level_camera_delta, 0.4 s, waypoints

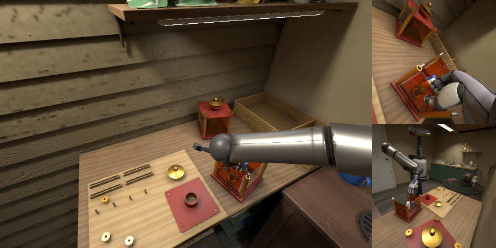R 152 470 364, 2 100 0, 69 -1 72, 13, tips 13 27 105, 18 53 105, 4 52 105, -11 53 102. Base. Camera 595, 0 61 79, 100 0 0

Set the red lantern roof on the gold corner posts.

R502454502t500500500i500500500m500500500r500500500 B500500500
